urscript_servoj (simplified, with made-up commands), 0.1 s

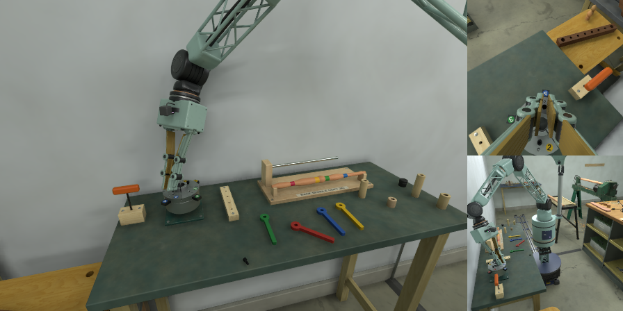R joints 44 44 81 29 58 -106, 776 -519 991, 29 29 -91, 71 -71 0, 9. Torso joints 75. Base. Camera 699 93 1325, -17 -90 -40, -98 21 -4
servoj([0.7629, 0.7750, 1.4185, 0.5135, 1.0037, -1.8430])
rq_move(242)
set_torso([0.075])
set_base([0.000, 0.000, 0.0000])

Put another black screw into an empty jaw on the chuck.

servoj([0.7630, 0.7793, 1.4216, 0.5162, 0.9974, -1.8478])
rq_move(243)
set_base([0.000, 0.000, -0.0002])
